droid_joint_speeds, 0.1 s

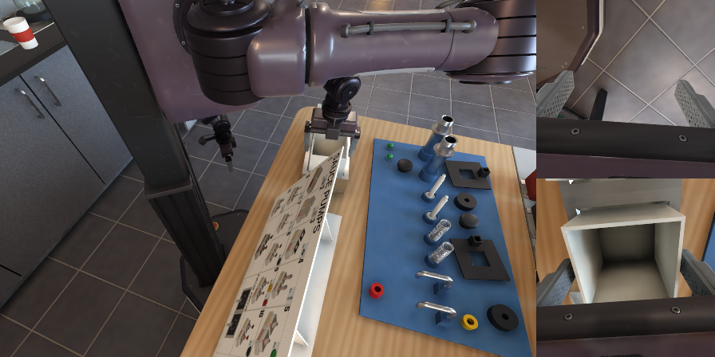R joints 92 17 -120 116 -63 -10 -57, 325 -46 896, 0 0 -100, 89 -46 0, 110. L joints -38 4 16 68 -15 -31 -3, 60 330 543, 0 0 -100, 0 100 0, 110. Torso joints 810. Base. Camera 26 -548 1478, 15 61 -78, 96 -27 -3

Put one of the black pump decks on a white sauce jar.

[0.10, 0.04, 0.09, 0.10, -0.09, 0.08, 0.07, 0.00, 0.00, 0.00, 0.00, 0.00, 0.00, 0.00, 0.00, 0.00, 0.000, 0.000, 0.000, 0.00]
